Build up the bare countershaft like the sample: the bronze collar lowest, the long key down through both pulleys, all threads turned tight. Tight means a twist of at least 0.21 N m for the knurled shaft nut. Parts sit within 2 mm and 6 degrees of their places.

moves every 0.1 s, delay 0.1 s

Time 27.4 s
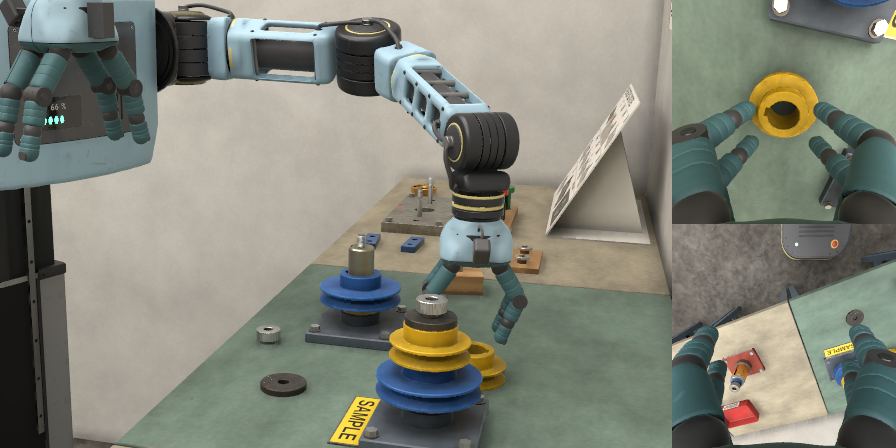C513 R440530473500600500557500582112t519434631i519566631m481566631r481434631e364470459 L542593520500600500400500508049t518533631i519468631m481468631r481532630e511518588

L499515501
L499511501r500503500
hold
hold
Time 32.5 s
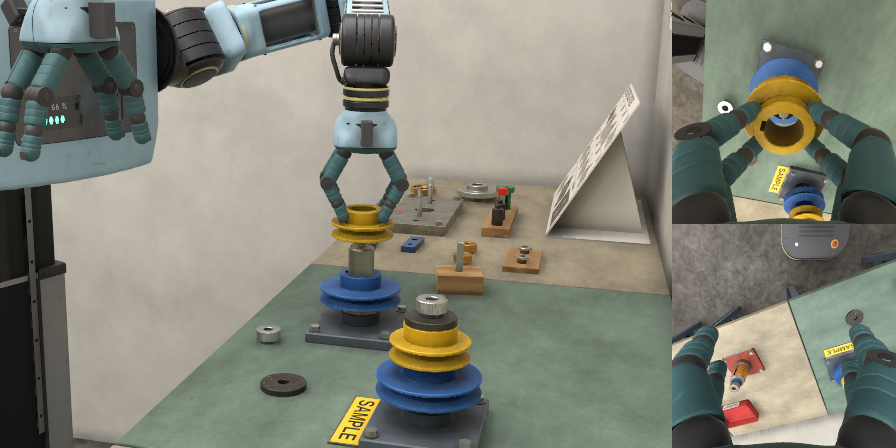C513 R440530474500600500557500582112t519434631i519566631m481566631r481434631e364470459 L510567560499600501600501502038t519527630i519473630m481474631r481526631e504500636

L498513500
L498513500
L498515501
L499517501
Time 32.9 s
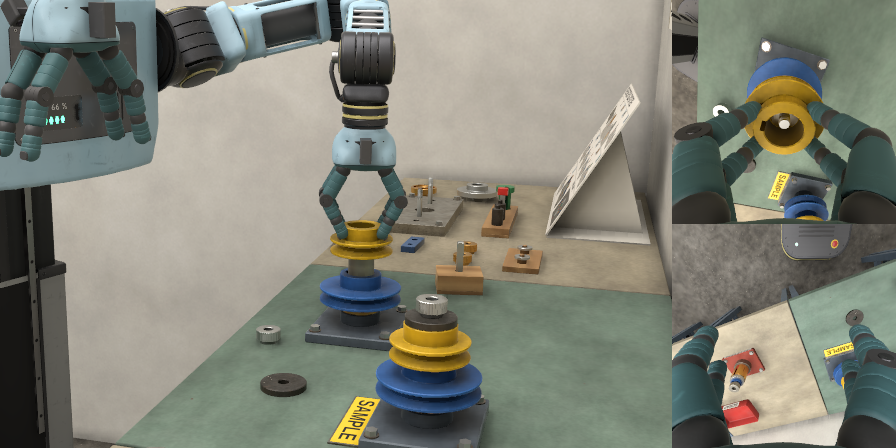C513 R440530474500600500557500582112t519434631i519566631m481566631r481434631e364470459 L510572560499600501600501502038t519527630i519473630m481474631r481526631e505502635

L499516501
L499513501
L499507500e502506499
hold
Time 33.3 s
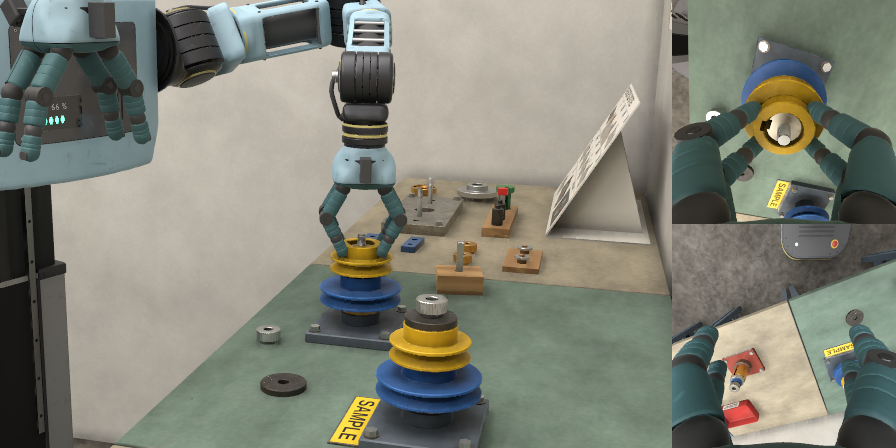C513 R440530474500600500557500582112t519434631i519566631m481566631r481434631e364470459 L510578560499600501600501502038t519527630i519473630m481474631r481526631e505504634

L498499501
L498498501
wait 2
L499499500t500488497i501519494m501519494r501481494
L499498500t500499500i500499500m500499500r500499500
L499494500t500502500i500498500m500498500r500502500
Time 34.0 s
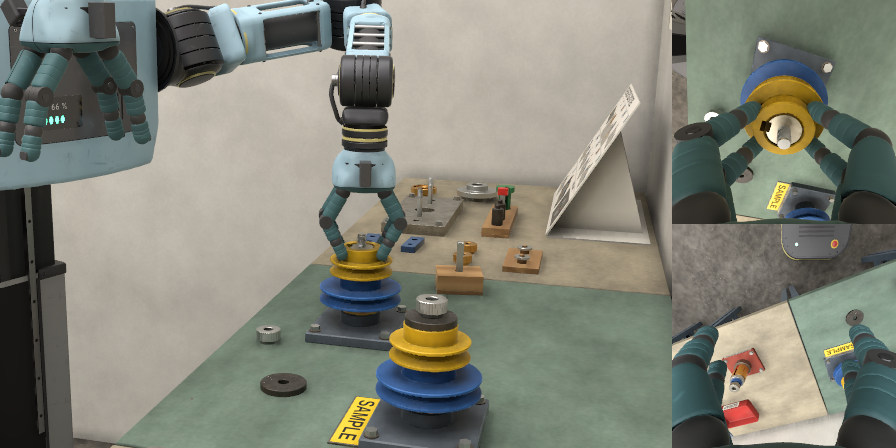C513 R440530474500600500557500582112t519434631i519566631m481566631r481434631e364470459 L510579560499600501600501502039t519527630i519472630m481473631r481527631e506505634

L499488501t500504500i500496500m500496500r500504500
L499477501t500506500i500495500m500494500r500507500
L500469502t499507500i500494500m500493500r500507500
L506469508t499504500i500496500m500495500r500505500
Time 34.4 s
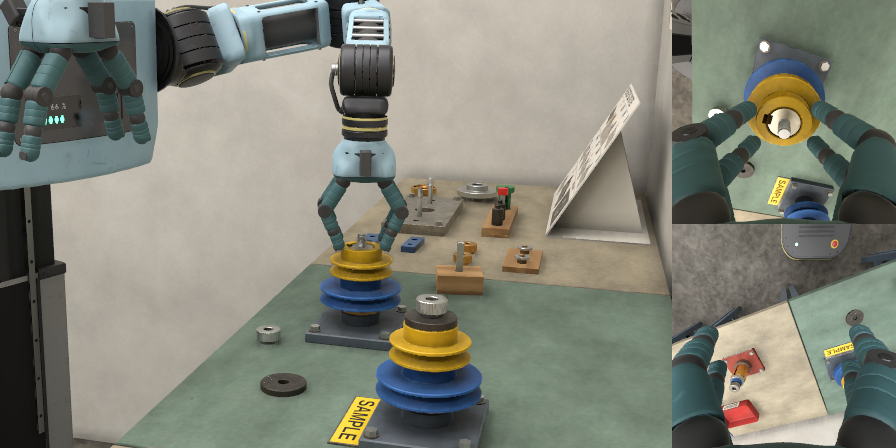C513 R440530474500600500557500582112t519434631i519566631m481566631r481434631e364470459 L510574560499600501600501502049t519533630i519468631m481468631r481532631e505504635

L513474516m500498500r500502500
L525484529500501500500t500500501
L536493541500502500500
L545501550
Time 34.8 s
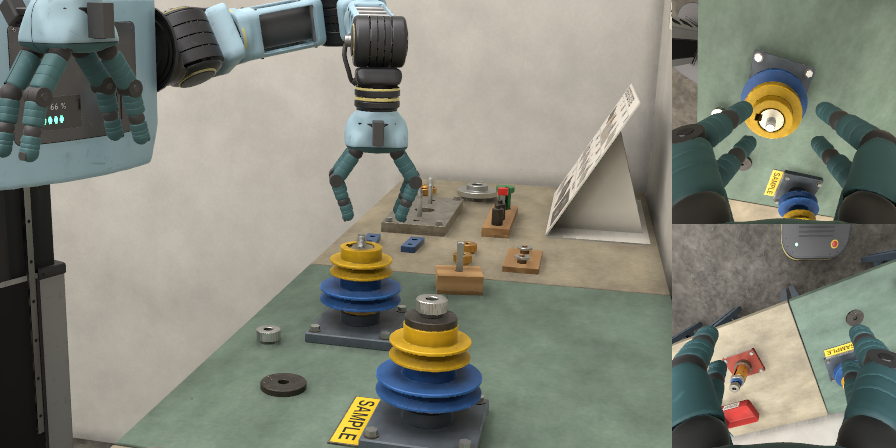C513 R440530473500600500557500582112t519434631i519566631m481566631r481434631e364470459 L515566566499600500600501502055t519535631i519465631m481465631r481535631e502504640

L550506556500503499500
L552511558501503499500
L552514559501503499500
L550518557501503499500
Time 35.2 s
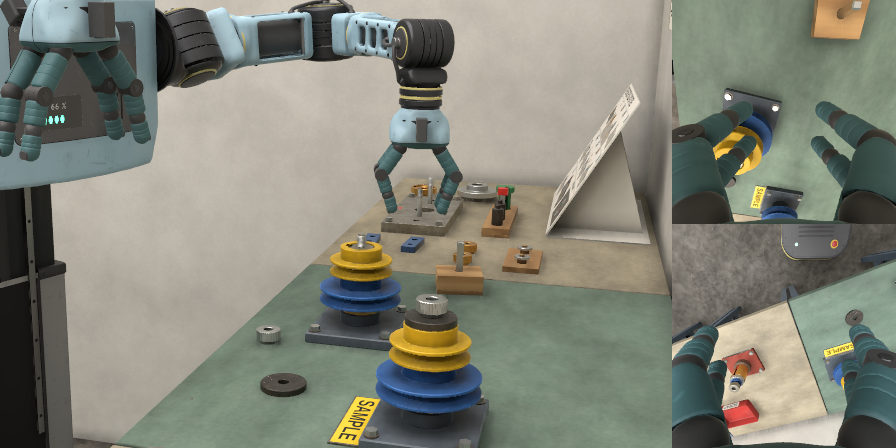C513 R440530474500600500557500582112t519434631i519566631m481566631r481434631e364470459 L531568585499600499600501499055t519535631i519465631m481465631r481535631e495512651

L546520553
L538523543501502498500
L528525532
L516524520
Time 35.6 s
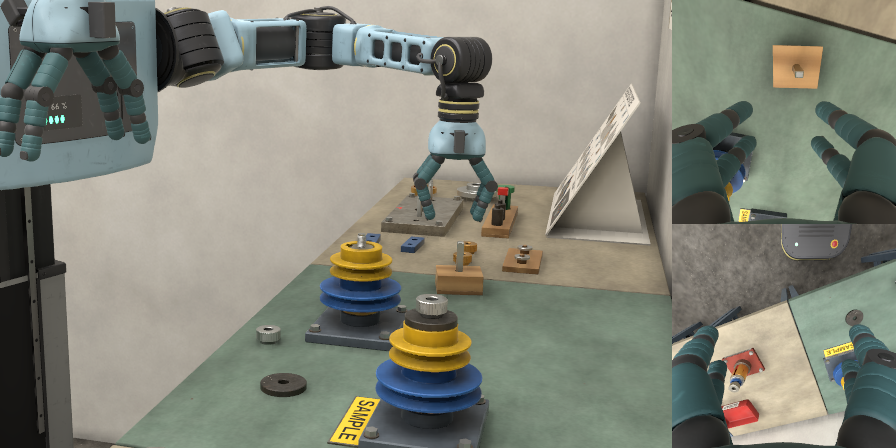C513 R440530474500600500557500582112t519434631i519566631m481566631r481434631e364470459 L546575601499600499600501496055t519535631i519465631m481465631r481535631e492515655

L507519510
L502512503
hold
hold
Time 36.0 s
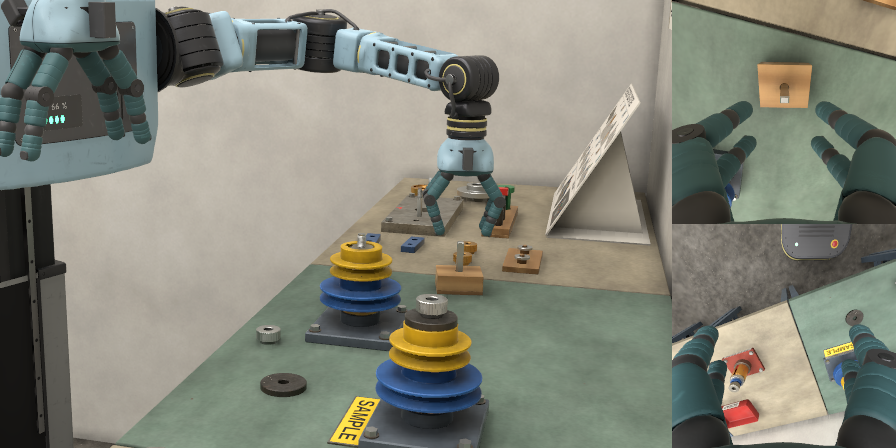C513 R440530474500600500557500582112t519434631i519566631m481566631r481434631e364470459 L549581605500600500600500496055t519535631i519465631m481465631r481535631e492516655

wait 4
L498499499
hold
hold
hold
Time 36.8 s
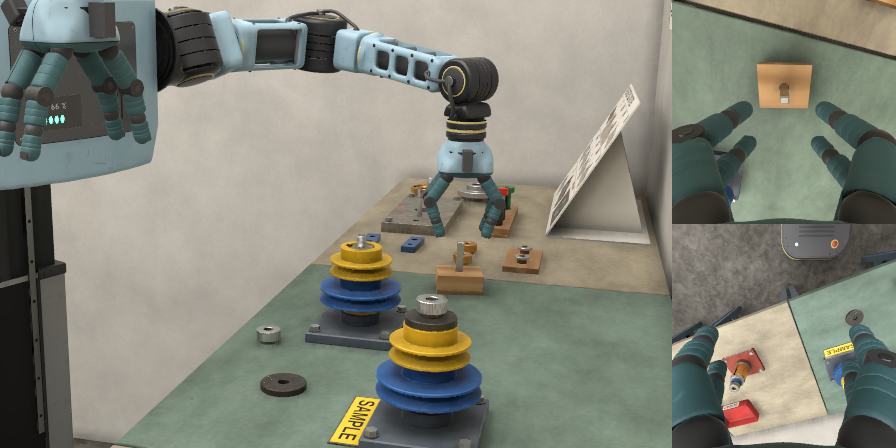C513 R440530474500600500557500582112t519434631i519566631m481566631r481434631e364470459 L549582605500600500600500496055t519535631i519465631m481465631r481535631e492516655

L499502499t500494500i500506500m500506500r500494500
L499507499t500488500i500512500m500512500r500488500
L499513499500501500500t500488500m500512500r500488500
L499516499t500488500i500512500m500512500r500488500
L498515500t500494500i500504500m500505500r500495500
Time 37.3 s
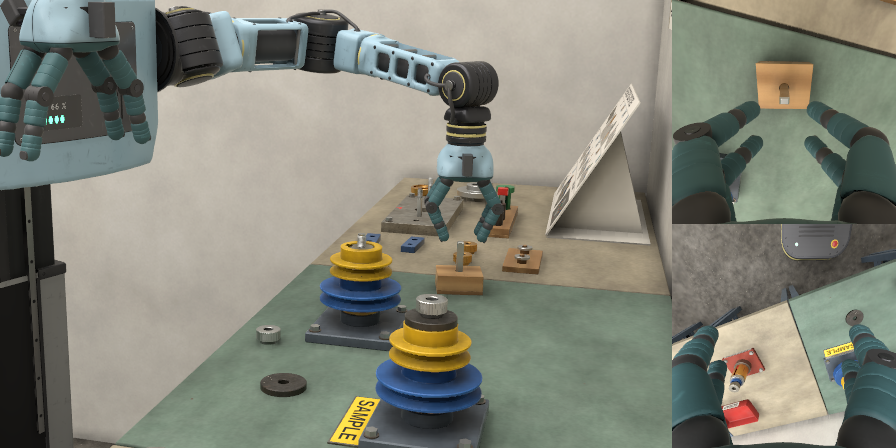C513 R440530474500600500557500582112t519434631i519566631m481566631r481434631e364470459 L549584604500600500600500495037t519526631i519473631m481473631r481527631e492516654

L498512500500500500500t500495500i500504500m500505500r500495500
Li500501500m500501500r500498500
L499503500t500495498i500507498m500507498r500493498
Lt500500499i500503500m500502500r500498500
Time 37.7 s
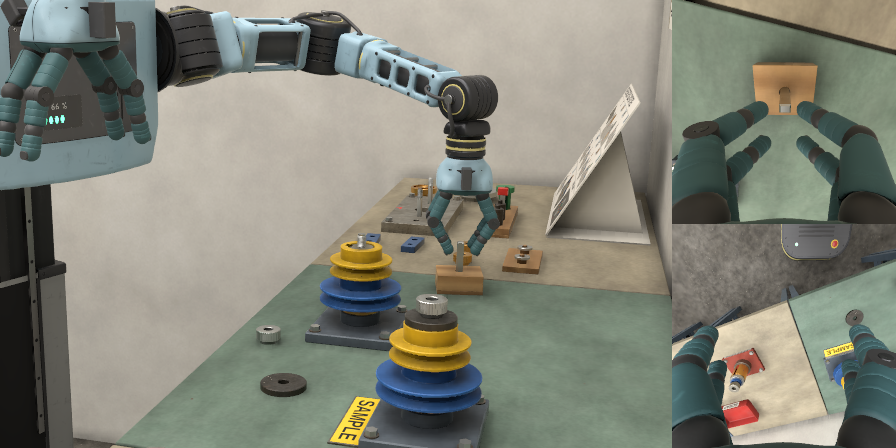C513 R440530474500600500557500582112t519434631i519566631m481566631r481434631e364470459 L549589604500600500600500495024t519518631i519479631m481480631r481520631e493516654

L499500500t500501500
Li500500501
hold
Lt500496500i500504500m500504500r500496500
Li500504500
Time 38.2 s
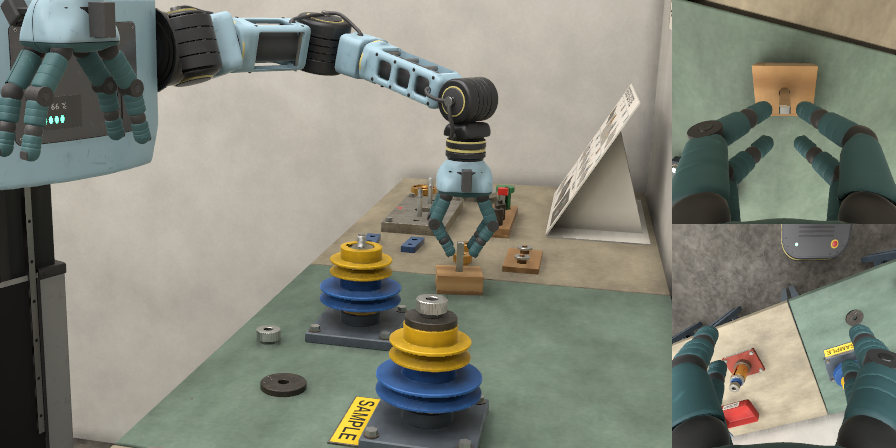C513 R440530474500600500557500582112t519434631i519566631m481566631r481434631e364470459 L549589604500600500600500495020t519518631i519482631m481482631r481518631e493516654

Lt500495500i500504500m500505500r500495500
Lt500496500i500504500m500504500r500495500
Lt500496500i500504500m500504500r500496500
Lt500495500i500504500m500504500r500495500
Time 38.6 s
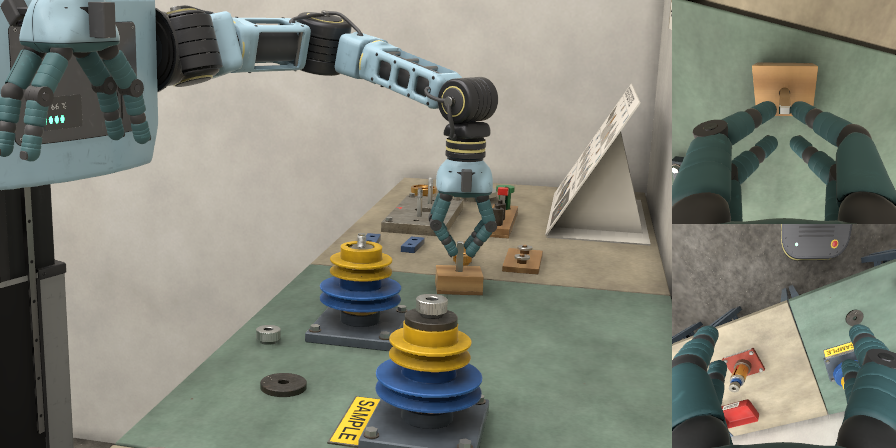C513 R440530474500600500557500582112t519434631i519566631m481566631r481434631e364470459 L549589604500600500600500495011t519513631i519486631m481487631r481513631e493516654

Lt500499500i500499500m500504500r500495500
Lt500501500i500499500m500504500r500495500
Lm500504500r500495500
Lm500505500
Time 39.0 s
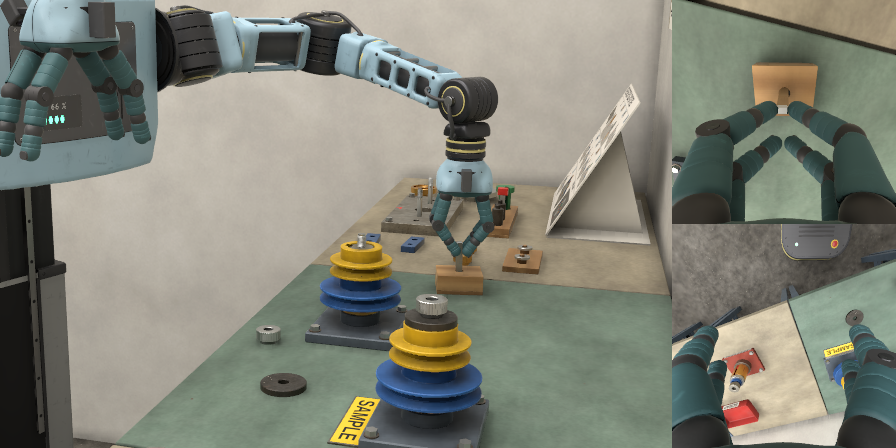C513 R440530474500600500557500582112t519434631i519566631m481566631r481434631e364470459 L549589604500600500600500495009t519511631i519486631m481491631r481508631e493516654

Lt500496499i500505498m500504498r500496498
Lt500491496i500513495m500511494r500489494
Lt500486494i500519491m500517490r500482490
Li500519491m500518490r500482490
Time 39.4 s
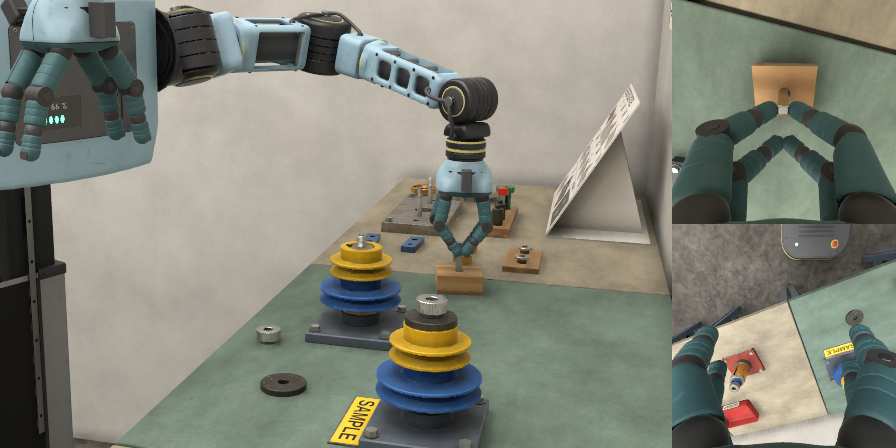C513 R440530474500600500557500582112t519434631i519566631m481566631r481434631e364470459 L549589604500600500600500495006t519510631i519488631m481493631r481505631e493516654

L499496500m500517491
L499491500
L498482500
L497472499
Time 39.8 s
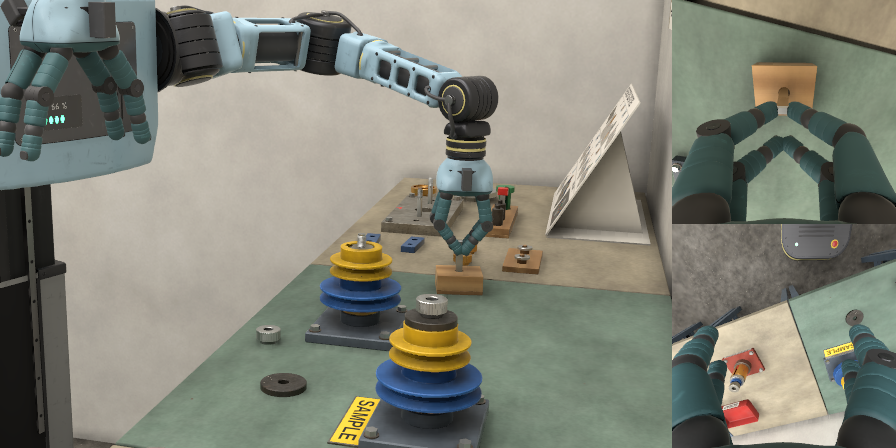C513 R440530474500600500557500582112t519434631i519566631m481566631r481434631e364470459 L549588604500600500600500495005t519509630i519488630m481494630r481505630e493516654

L491464494500505500500
L482461486500512500500
L471461477500526500500
L460462468500542500500
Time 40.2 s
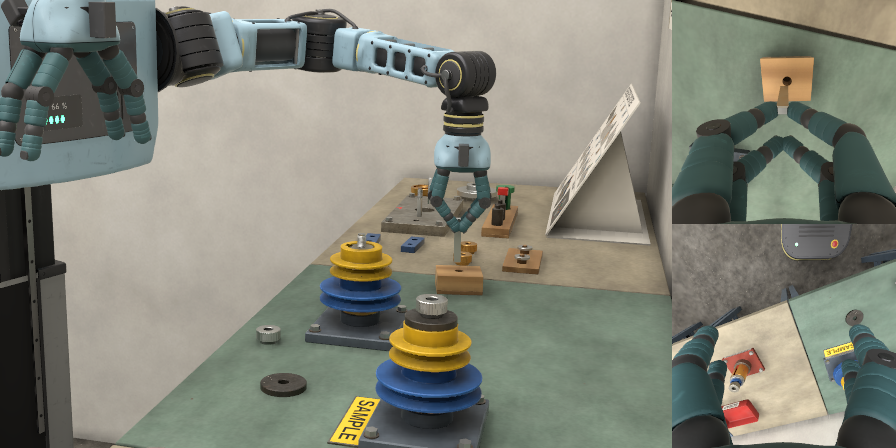C513 R440530474500600500557500582112t519434631i519566631m481566631r481434631e364470459 L547578602500600500599500490005t519509630i519488630m481494630r481505630e491516655

L453464462500555500500
L448466458501562501500
L447469457501565501500e510486488
L445471457500566501500e512482485
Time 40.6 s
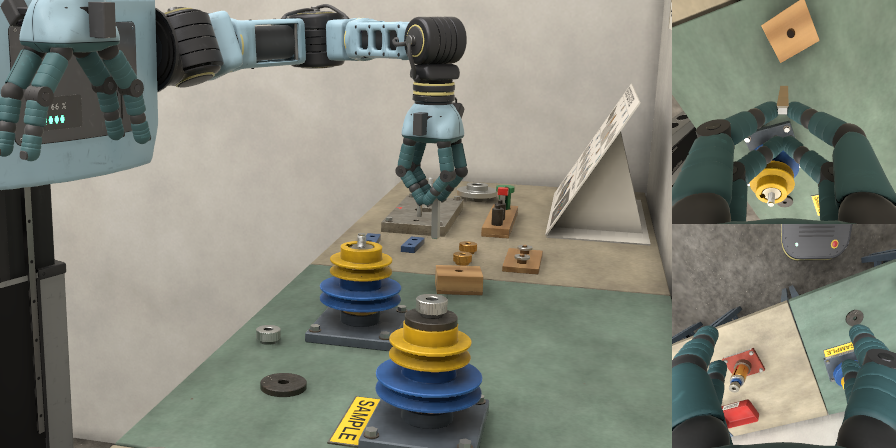C513 R440530474500600500557500582112t519434631i519566631m481566631r481434631e365470459 L533566591501600500580499440005t519509630i519488630m481494630r481505630e492515655

L445473457500566501500
L444475457500565501500
L446479458500557501500
L451484462500544501500
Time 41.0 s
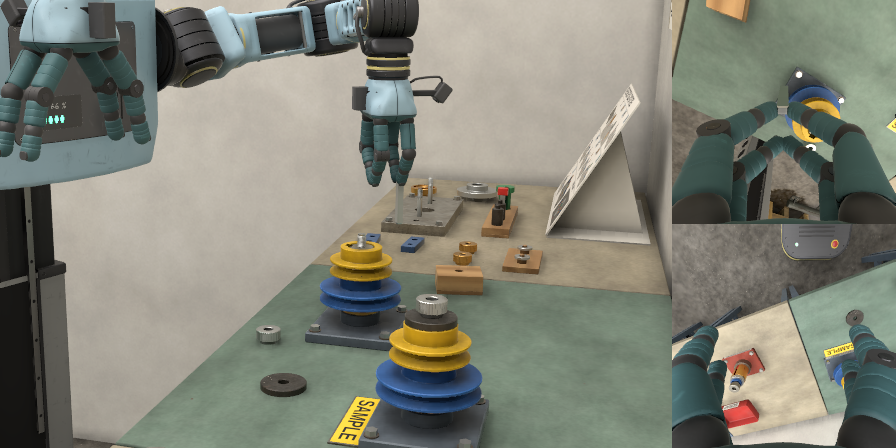C513 R440530474500600500557500582112t519434631i519566631m481566631r481434631e365470459 L516556576501600500517500401005t519509630i519488630m481494630r481505630e497508649

L460494469500529501500
L471506478
L482514487499507501500
L491516494
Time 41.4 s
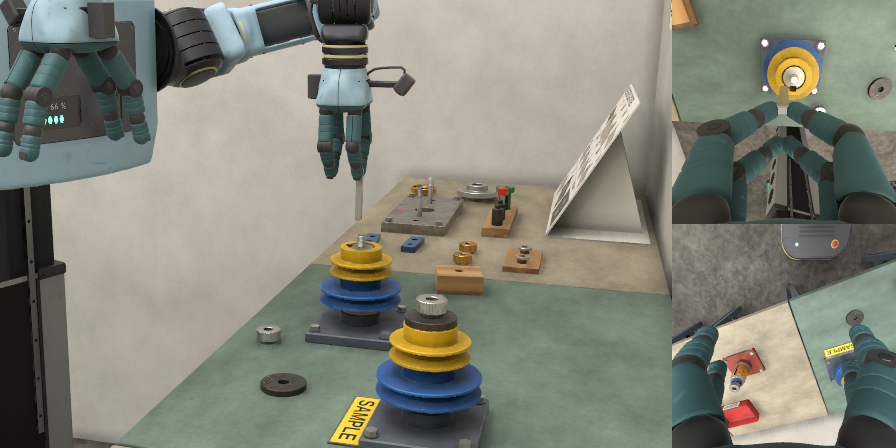C513 R440530473500600500557500582112t519434631i519566631m481566631r481434631e365470459 L503553564501600501477501403005t519509630i519488630m481494630r481505630e502502640

L495513499499501501500
L498508500
hold
hold
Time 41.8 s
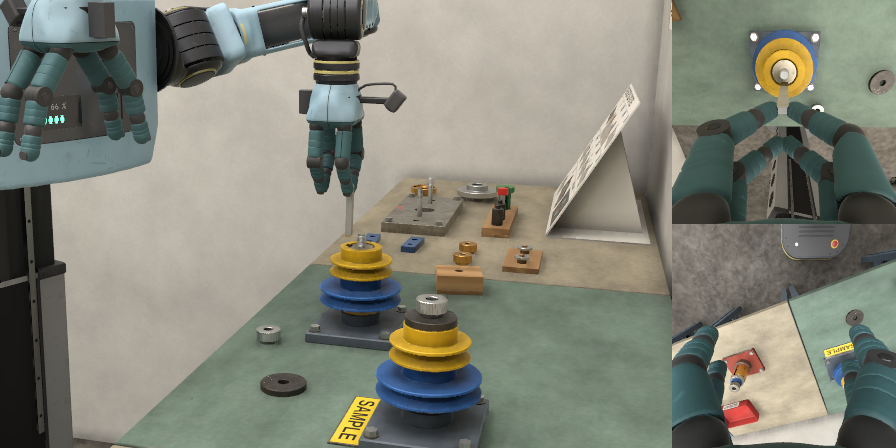C513 R440530474500600500557500582112t519434631i519566631m481566631r481434631e364470459 L501558563500600500475500403005t519509630i519488630m481494630r481505630e503503639

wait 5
L499500501
hold
hold
L499500501501500499500
L499502500502500498500
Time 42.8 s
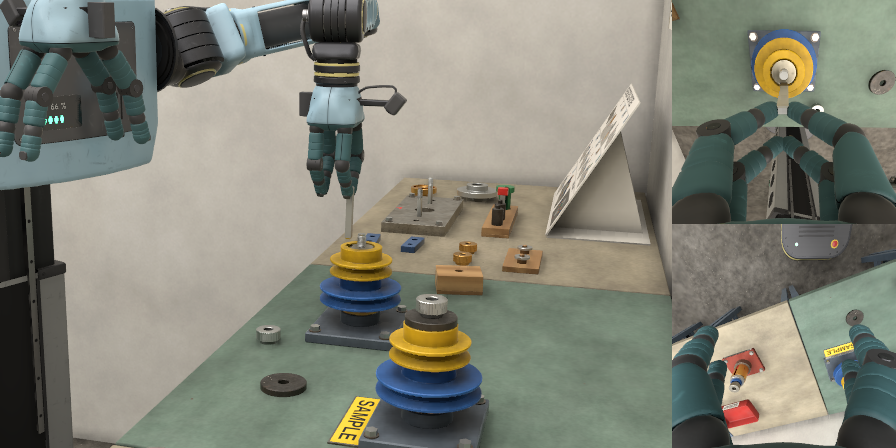C513 R440530474500600500557500582112t519434631i519566631m481566631r481434631e364470459 L501559563500600500475500403005t519509630i519488630m481494630r481505630e503503639

L498505500
L498506500501500498500
L499506500
L499506501
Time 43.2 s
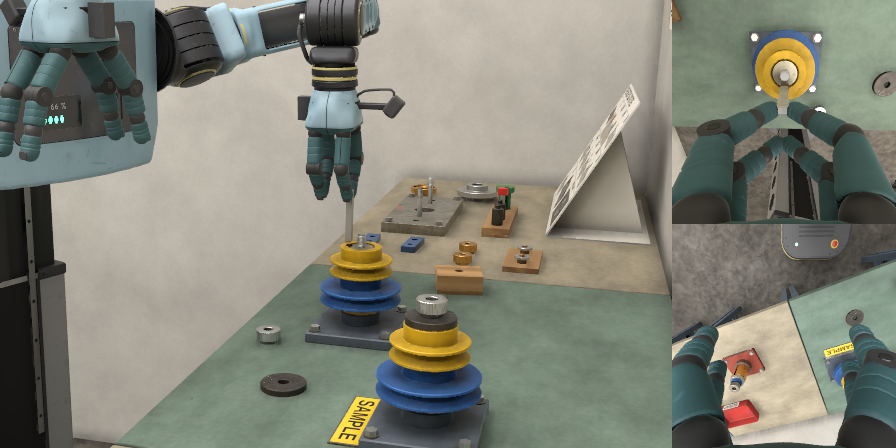C513 R440530474500600500557500582112t519434631i519566631m481566631r481434631e364470459 L500560563502600502475502403005t519509630i519488630m481494630r481505630e503503638

L499507501
L499507501e500498499
L499507500
L499506500
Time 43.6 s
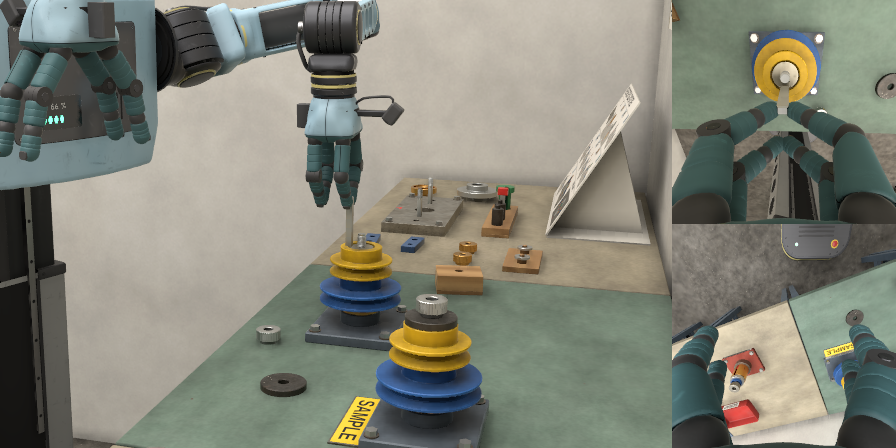C513 R440530474500600500557500582112t519434631i519566631m481566631r481434631e364470459 L501563563502600502475503403005t519509630i519488630m481494630r481505630e504503638

L499506500
L499506501
L499506501
L499506501
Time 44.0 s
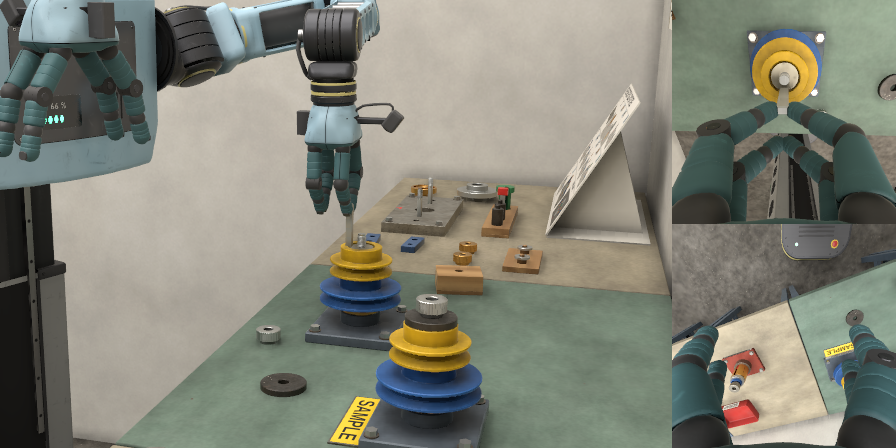C513 R440530474500600500557500582112t519434631i519566631m481566631r481434631e364470459 L500565562502600502475503403005t519509630i519488630m481494630r481505630e504503637

L499507501
L499507500
L499507500
L499506500
